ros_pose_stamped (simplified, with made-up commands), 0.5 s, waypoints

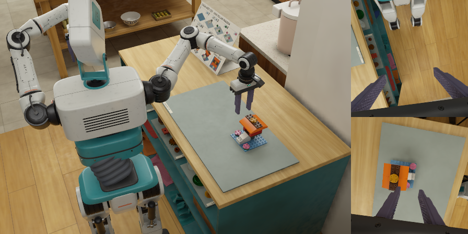R 6 -612 1009, 0 -1 -100, -13 99 -1, 48. L 440 -6 1171, 0 0 -100, 0 100 0, 128. Base. Camera -1179 69 2165, 71 -22 -67, -32 -95 -3
right_pose: {position: {x: 0.0062, y: -0.6121, z: 1.0085}, orientation: {x: -0.067, y: 0.998, z: -0.006, w: 0.001}}
right_gripper: {position: 0.0479}
left_pose: {position: {x: 0.4401, y: -0.0061, z: 1.1713}, orientation: {x: 0.000, y: -1.000, z: 0.000, w: 0.000}}
left_gripper: {position: 0.1280}
base: {forward: 0.0000, left: 0.0000, turn_left: 0.000}

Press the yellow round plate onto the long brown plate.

right_pose: {position: {x: 0.0115, y: -0.5674, z: 1.0128}, orientation: {x: -0.067, y: 0.998, z: 0.000, w: 0.002}}
right_gripper: {position: 0.1280}
left_pose: {position: {x: 0.4400, y: -0.0063, z: 1.1713}, orientation: {x: 0.000, y: -1.000, z: 0.000, w: 0.000}}
base: {forward: 0.0001, left: 0.0000, turn_left: 0.000}
